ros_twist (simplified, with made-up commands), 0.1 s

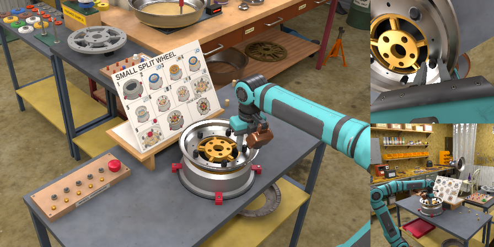R 442 63 110, 0 0 -100, -10 -100 0, 27. Base. Camera -378 736 986, 70 -38 -60, -46 -89 2

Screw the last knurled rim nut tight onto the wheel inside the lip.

twist: {linear: {x: -0.002, y: 0.001, z: -0.010}, angular: {x: 0.00, y: 0.00, z: 0.00}}
gripper: {position: 0.011}
cmd_vel: {linear: {x: 0.000, y: 0.000}, angular: {z: 0.00}}
